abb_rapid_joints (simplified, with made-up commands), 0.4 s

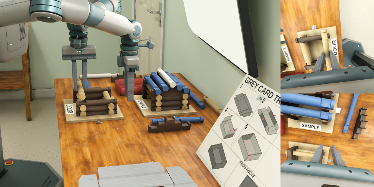R joints 107 29 -120 90 -75 69 31, 664 -183 89, 0 0 -100, 39 -92 0, 37. L joints 96 -4 -96 98 94 -83 35, 460 -161 102, 0 0 -100, -92 -39 0, 23. Torso joints 608. Base. Camera 956 -1640 620, -16 93 -33, 98 17 2
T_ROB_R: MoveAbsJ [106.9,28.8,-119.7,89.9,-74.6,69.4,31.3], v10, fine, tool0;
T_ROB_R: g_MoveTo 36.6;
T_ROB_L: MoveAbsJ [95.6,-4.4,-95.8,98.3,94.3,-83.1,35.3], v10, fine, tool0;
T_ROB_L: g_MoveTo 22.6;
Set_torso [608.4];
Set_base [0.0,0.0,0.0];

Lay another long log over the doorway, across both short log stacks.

T_ROB_R: MoveAbsJ [106.9,28.8,-119.7,89.9,-74.6,69.3,31.4], v10, fine, tool0;
T_ROB_L: MoveAbsJ [95.5,-4.2,-95.8,98.5,94.2,-83.0,35.3], v10, fine, tool0;
T_ROB_L: g_MoveTo 0.0;
Set_base [0.1,0.0,0.0];
